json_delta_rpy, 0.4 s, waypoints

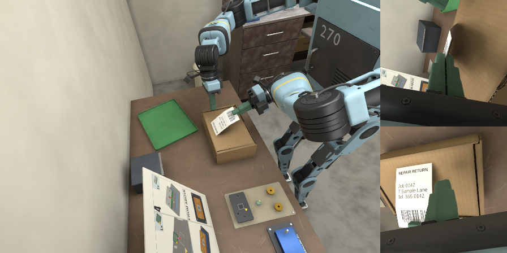R 495 -69 940, -1 26 -97, 1 -97 -26, 0. L 422 -3 945, 92 1 -40, -40 0 -92, 0. Base. Camera 643 529 1505, -5 -67 -74, -97 19 -11

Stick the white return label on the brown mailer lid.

{"right": {"position": {"x": -0.3, "y": 59.6, "z": -7.7}, "rotation": {"roll": 0.1, "pitch": -0.2, "yaw": 0.0}}, "left": {"position": {"x": -10.9, "y": -0.7, "z": -27.3}, "rotation": {"roll": 0.1, "pitch": 2.5, "yaw": -0.3}}, "base": {"forward": 0.1, "left": 0.0, "turn_left": 0.0}}
